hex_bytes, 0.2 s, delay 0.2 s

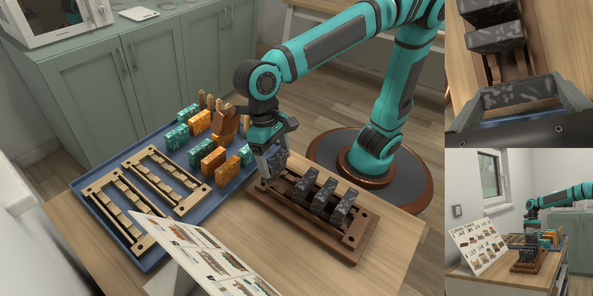R 133 511 466, 28 93 -25, -66 0 -75, 86. Camera 1436, -1 70 71, 100 1 0

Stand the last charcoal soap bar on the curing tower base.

8067FB8148008008004F7
